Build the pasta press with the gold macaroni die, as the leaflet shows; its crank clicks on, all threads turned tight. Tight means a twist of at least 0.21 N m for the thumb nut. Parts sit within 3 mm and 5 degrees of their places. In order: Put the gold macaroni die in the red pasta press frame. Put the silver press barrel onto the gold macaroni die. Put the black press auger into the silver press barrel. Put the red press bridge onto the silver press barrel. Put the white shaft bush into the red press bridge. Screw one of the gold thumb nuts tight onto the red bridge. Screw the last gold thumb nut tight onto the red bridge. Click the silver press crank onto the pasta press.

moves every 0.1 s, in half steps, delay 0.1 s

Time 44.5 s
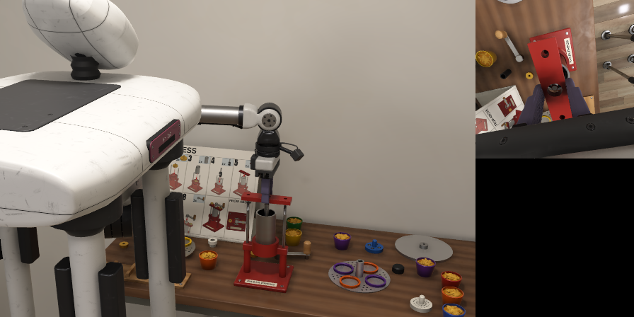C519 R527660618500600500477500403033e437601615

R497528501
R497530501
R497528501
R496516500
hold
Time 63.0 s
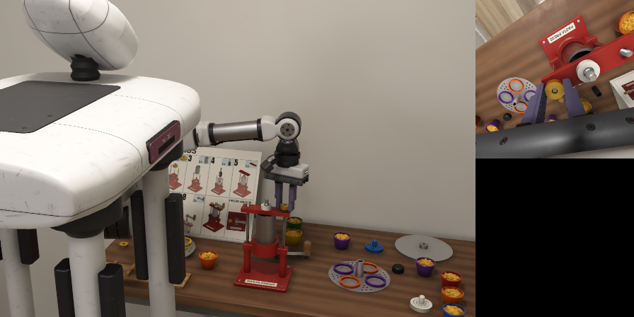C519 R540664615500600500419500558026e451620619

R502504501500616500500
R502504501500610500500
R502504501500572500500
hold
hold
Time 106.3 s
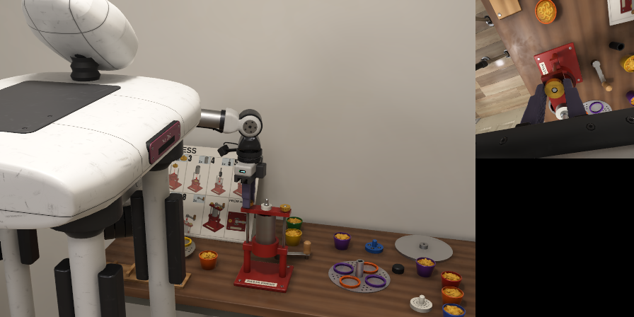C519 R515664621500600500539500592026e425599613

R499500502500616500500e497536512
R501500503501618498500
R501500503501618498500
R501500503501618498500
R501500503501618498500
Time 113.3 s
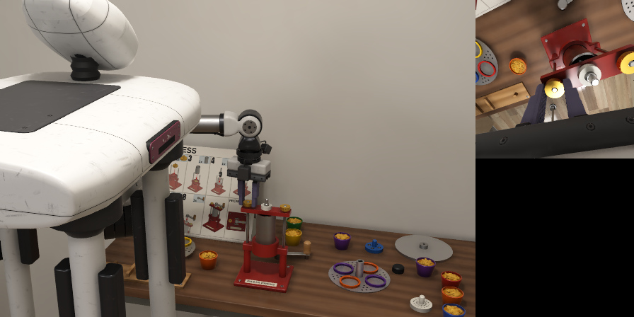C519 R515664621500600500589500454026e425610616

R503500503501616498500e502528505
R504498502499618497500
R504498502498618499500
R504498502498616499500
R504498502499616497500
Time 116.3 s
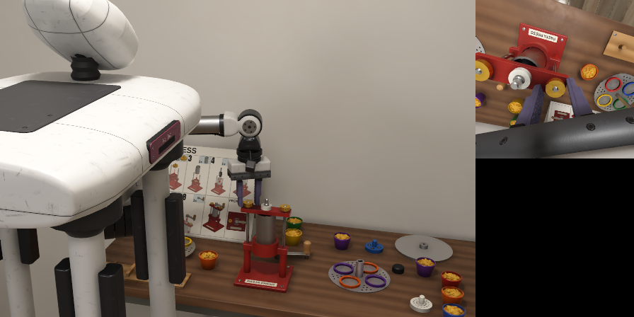C519 R515664622500600500405500470036e425611617

R500500500500584500500
R502500501500612500500
R502500501500618500500
R502500501500618500500
R502500501501612498500
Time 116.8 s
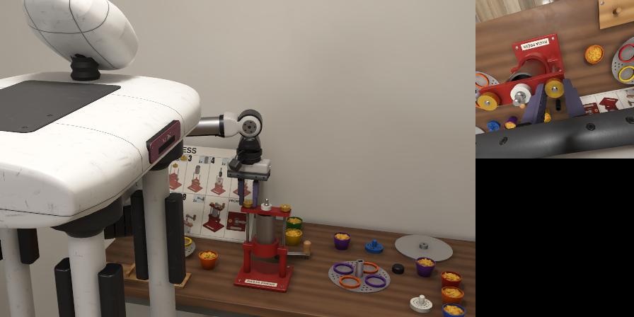C519 R515664622500600500406500533026e425615617

R500500500500576500500
hold
hold
hold
R500500500500528500500
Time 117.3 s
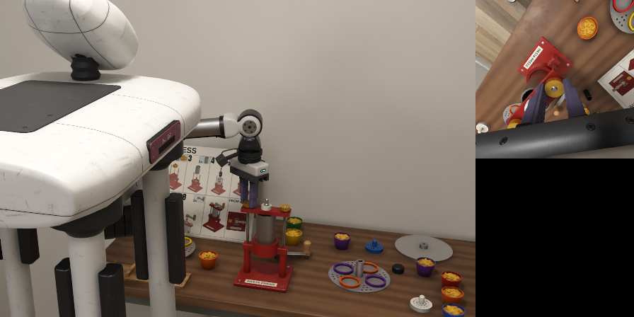C519 R515664622500600500435500576026e426617618

R500500500500550500500
R500500500500542500500
hold
hold
hold
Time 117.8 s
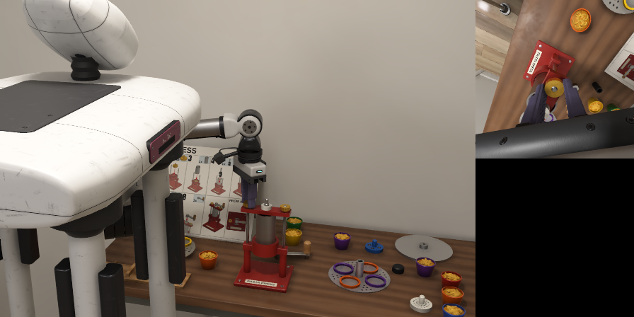C519 R515664622500600500455500589026e426618618

R500500500500502500511
hold
hold
hold
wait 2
R500488500
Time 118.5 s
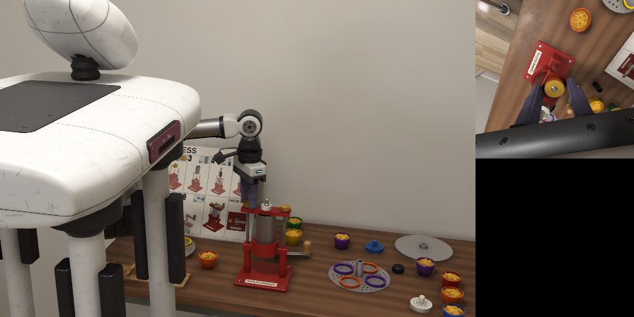C519 R515664622500600500456500590037e426618618

R500468500
R506452507500484500508
R516444518500456500500
R534452537500428500500
R554472557500408500500
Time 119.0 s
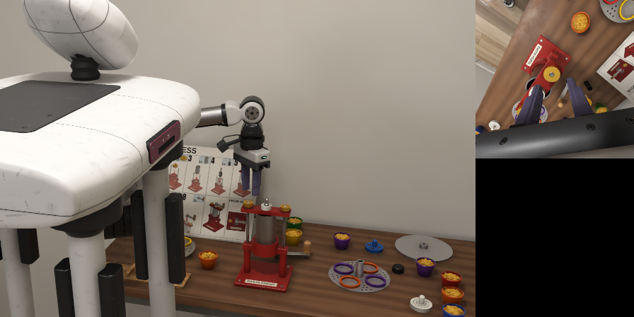C519 R517654624500600500438500579037e428613617

R567500571500398500500
R568524574500394500500
R560548566500392500500
R548572554503392499500
R535592540503392499500
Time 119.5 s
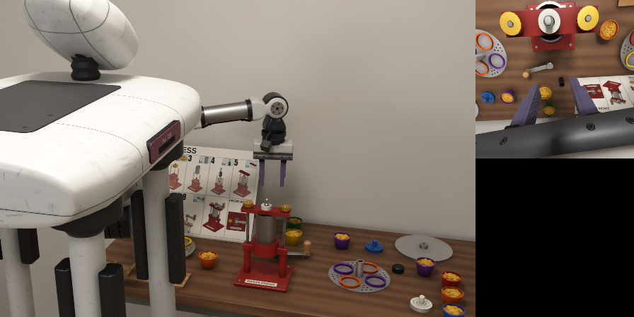C519 R533659641500600499400500497045e446610618

R525602528501392498500
R518606519500392500500
R512606512500392500500
R509606509502394501500
R504602506502396501500
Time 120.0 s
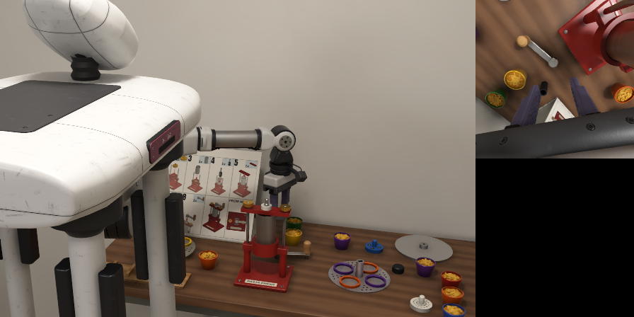C519 R538685647500600499447499415045e453620619

R503586503500416500500
R502562501501450498500
R500536500501478498500
hold
R500502500
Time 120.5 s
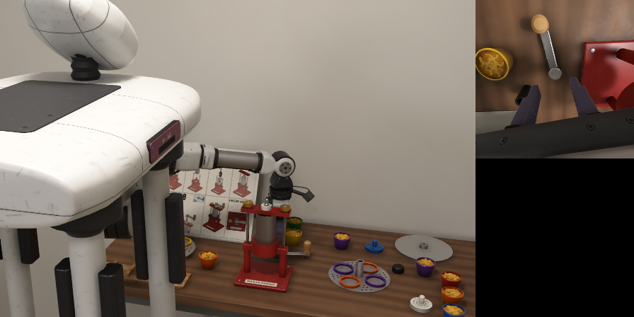C519 R539703648500600500497500400045e455629619

hold
R500500500
Re505484498
Re508456497
R501500498e520434494
Re525428489
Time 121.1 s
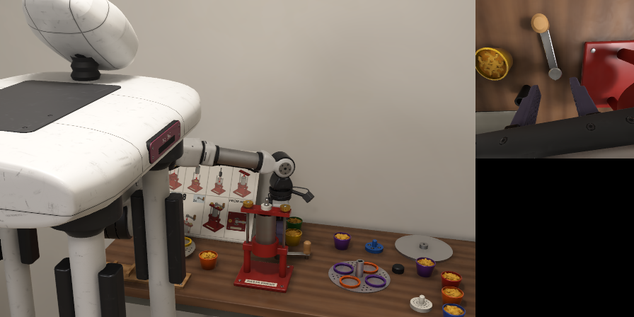C519 R539703648500600500496500400045e456625619

Re529428484
Re532434481
Re536440479
Re537446477
R499500502e540450474
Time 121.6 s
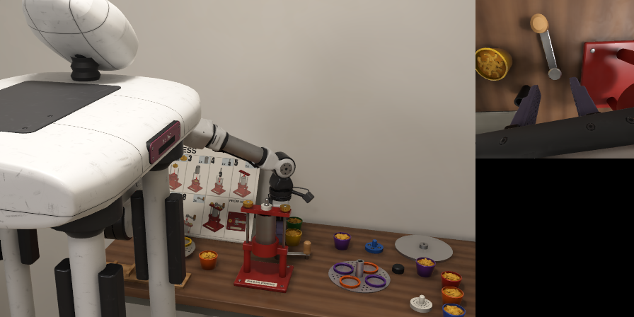C519 R539703648500600500496500400045e463608615

Re541454472
R500500500499498502500e542460470
Re539466471
R500498500500500500500e524478480
hold
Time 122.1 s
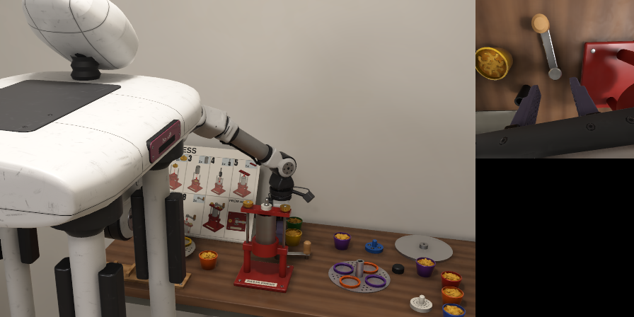C519 R539703648500600500497500400045e473597608

hold
R498502499
hold
R500508500
R501524498e498520510
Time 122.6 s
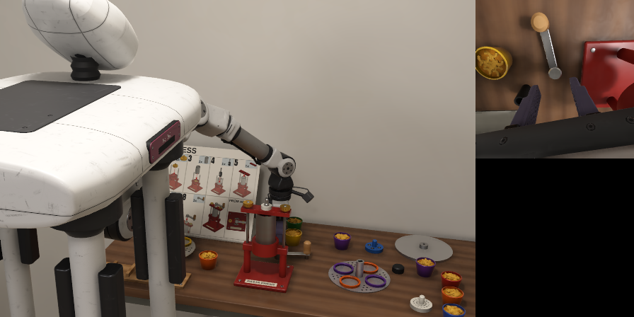C519 R539703648500600500496500400045e475595606

R501542498e495536517
R500556500e489552524
R503558499e488556523
R503552499e489552519
R502538501502500501460e490540513
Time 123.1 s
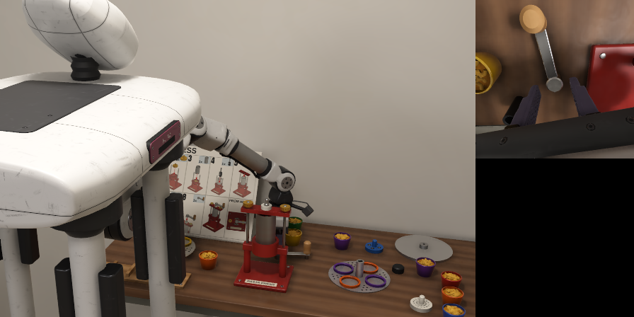C519 R539715648500600500496500400045e473605611

R500522500502500501460e490526509
R500508500500500500460e489514506
R500500500500500500460
R500500500501500498472
hold
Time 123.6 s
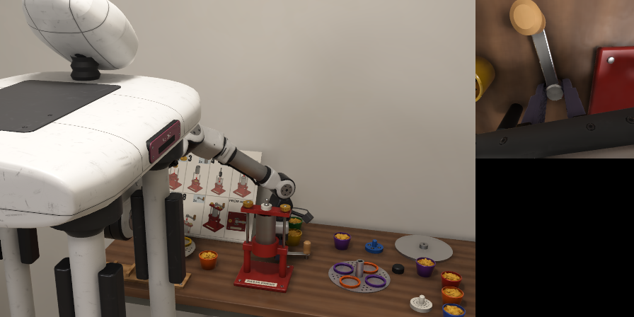C519 R539719648499600500497500400025e471612613

hold
hold
hold
R500478500e492494503
R501452498e476486505
R500418500500504500500e462478507
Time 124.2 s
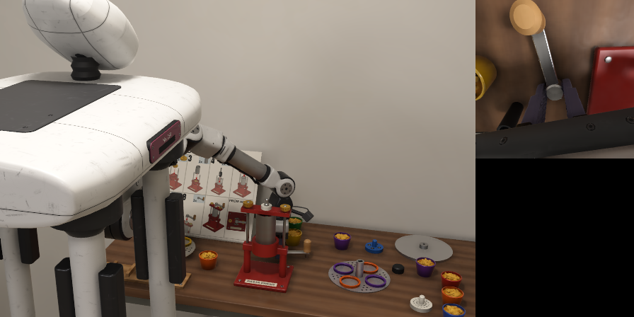C519 R539716648500600501496501400025e470611613

R499396497500508500500e450478509
R496376494500510500500e445472506
R494370489500508500500e455458498
R493368482498508499500e460458496
R492370473497510501500e461474498
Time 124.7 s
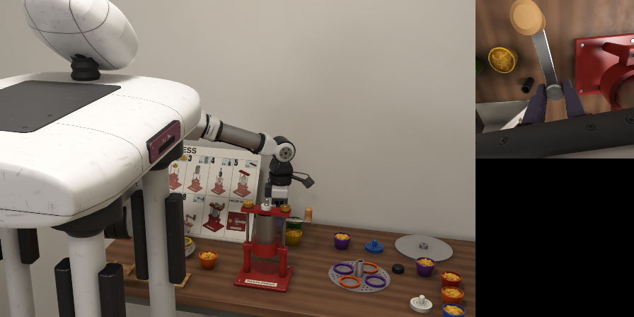C519 R539686646500600501490501401025e458603614

R486374463499510502500e453486501
R479382449500510500500e449490501
R472398431500510500500e446496502
R466416415499510502500e450494500
R467444416497508501500e458504501
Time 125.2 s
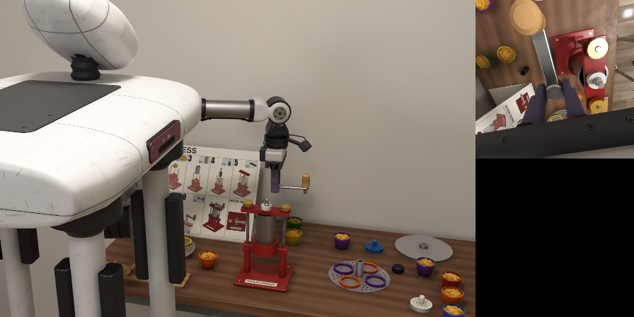C519 R533656632501600501481501402025e446599614

R471472426497506501500e466510502
R481502450
R492522474
R498522490
hold
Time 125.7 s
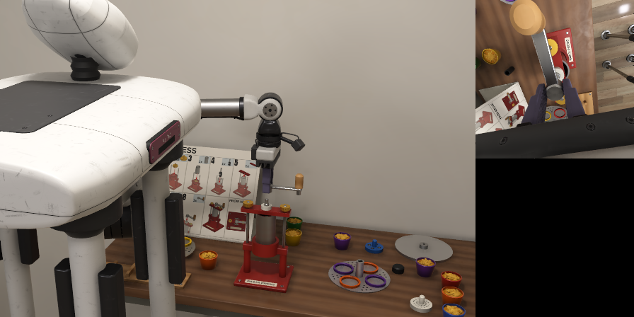C519 R528653619500600500477500403025e438600615

hold
hold
R501512498501502498500
R501524498
R498526499
R500524500
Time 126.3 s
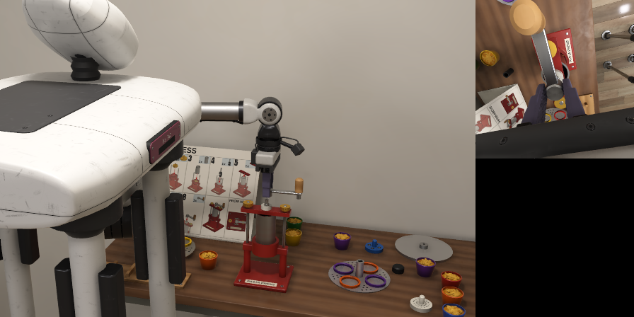C519 R528656618500600501476501403025e437601615

R500524500
R500526500
R500526500
R500528500
R500530500
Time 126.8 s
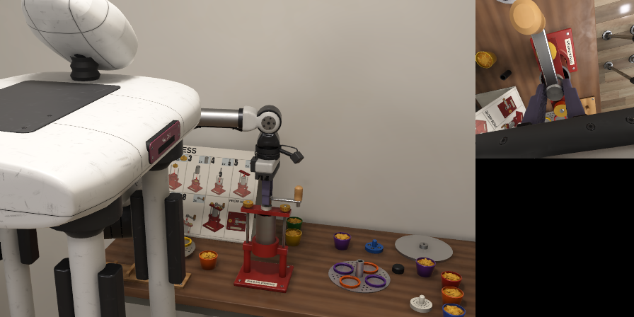C519 R528660618501600501476501403025e437604616

hold
hold
hold
hold
hold
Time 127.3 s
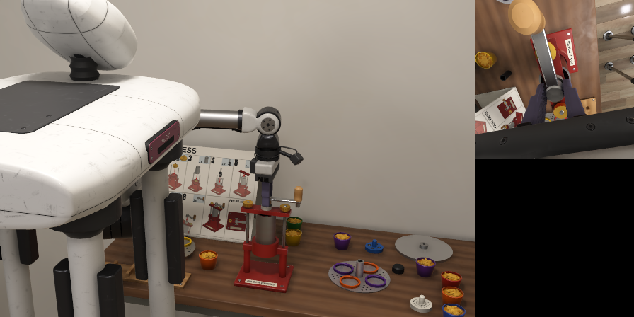C519 R528661618501600501476501403025e437604616

R501502503
R501484503
R500474500
R501470498
R500480500
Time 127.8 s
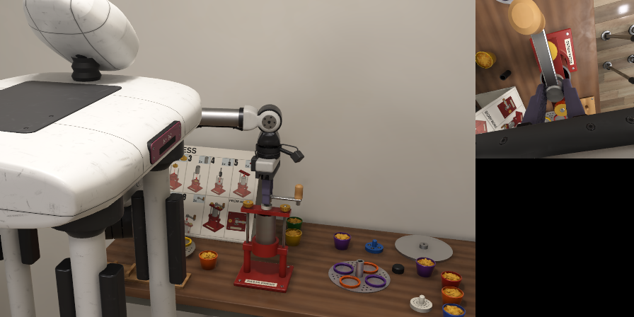C519 R528659619500600500476500403025e437603616

R502490501
R500494500
R500492500
hold
R500494500
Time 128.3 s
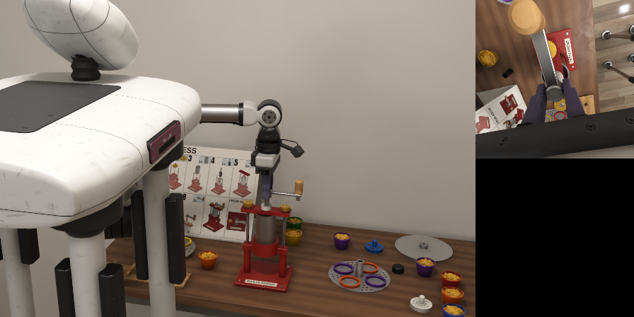C519 R528656618500600500476501403025e437602615

hold
hold
R500506500
R500518500
R500526500
R500526500500500500517
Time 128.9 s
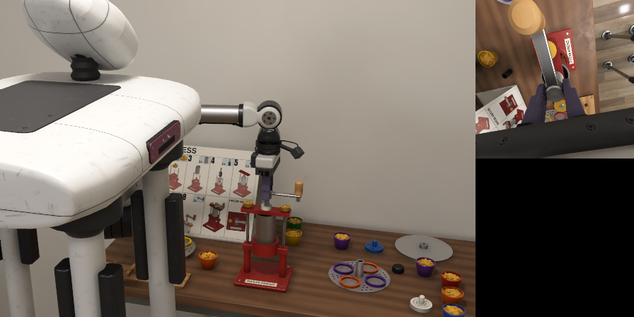C519 R528658618501600500476501403025e437602616

R500514500
hold
hold
R500502500
hold
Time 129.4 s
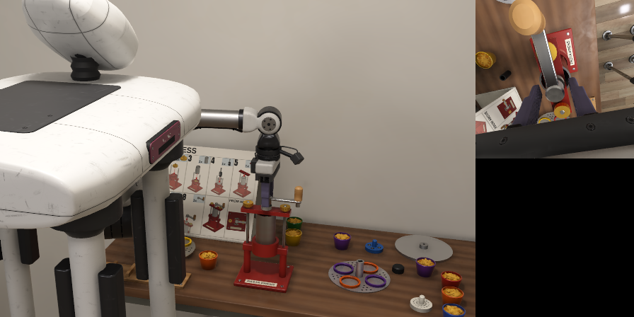C519 R528661619501600500476501403042e437604616

R500498500
R500482500
R500460500500500500540
R498436499500500500540
R497418497500500500540
R488414484500500500540
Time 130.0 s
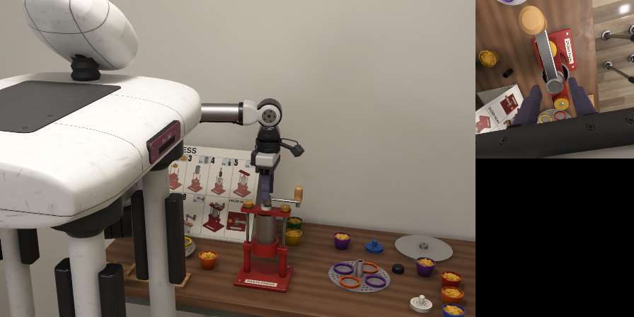C519 R528654619501600501476501403047e437600615

R476420470500500500540
R461438454499500502534
R454458445
R460476452
R473488466
